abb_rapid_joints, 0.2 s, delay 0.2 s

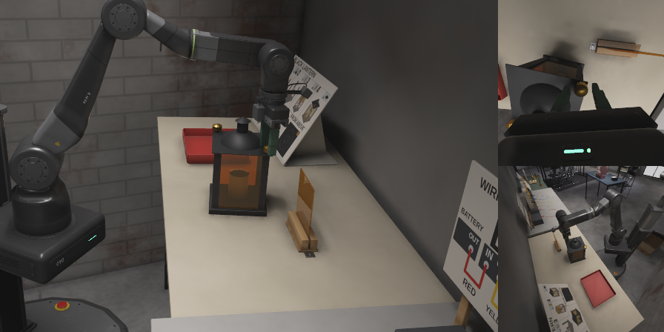R joints -32 37 58 0 85 168, 582 253 199, 0 0 -100, 70 -72 0, 42. Torso joints 329. Base. Camera 1007 -979 738, -33 85 -42, 92 39 8
MoveAbsJ [-32.3,37.2,57.5,-0.2,85.2,168.2], vmax, fine, tool0;
g_MoveTo 41.7;
Set_torso [329.2];
Set_base [0.0,0.0,0.0];

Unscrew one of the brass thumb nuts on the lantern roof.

MoveAbsJ [-32.3,37.4,57.7,-0.2,84.8,168.2], vmax, fine, tool0;
g_MoveTo 1.7;
